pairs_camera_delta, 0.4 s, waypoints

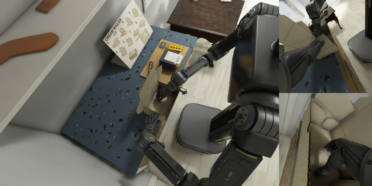R 172 33 1001, 10 35 93, -88 46 -8, 70, tips 11 -3 104, 18 81 105, 3 78 105, -10 81 102, -23 81 89. L 78 213 826, 12 47 87, -22 87 -44, 25, tips 47 -88 62, 23 -122 80, 3 -128 87, -15 -122 82, -34 -104 71. Base. Camera 1759, -14 -40 -91

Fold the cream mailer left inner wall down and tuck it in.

R: position x=+3 y=+2 z=+10 rotation rx=+0.2 ry=+0.5 rz=-0.2 grip=-2 thumb thumb_x=+2 thumb_y=+3 thumb_z=+0 index index_x=+0 index_y=-2 index_z=+1 middle middle_x=+0 middle_y=+2 middle_z=+1 ring ring_x=+0 ring_y=-1 ring_z=+0 little little_x=+0 little_y=+0 little_z=+0 | L: position x=-2 y=-4 z=+0 rotation rx=+0.2 ry=+0.3 rz=+1.1 grip=+1 thumb thumb_x=+0 thumb_y=+0 thumb_z=+0 index index_x=+0 index_y=+1 index_z=+1 middle middle_x=+0 middle_y=-1 middle_z=-2 ring ring_x=+0 ring_y=+1 ring_z=+0 little little_x=+0 little_y=+0 little_z=+0 | base forward=+0 left=+0 turn_left=+0.0
